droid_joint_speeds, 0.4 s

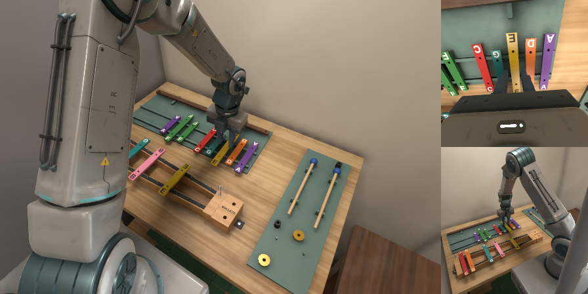R joints -25 37 -23 108 22 39 -14, 542 61 872, -1 0 -100, 4 -100 0, 27. Torso joints 516. Camera 67 -213 1436, 58 36 -73, 53 -85 1

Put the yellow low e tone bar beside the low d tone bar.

[0.03, 0.12, 0.05, 0.01, 0.04, -0.15, -0.02, 0.75, 0.000]
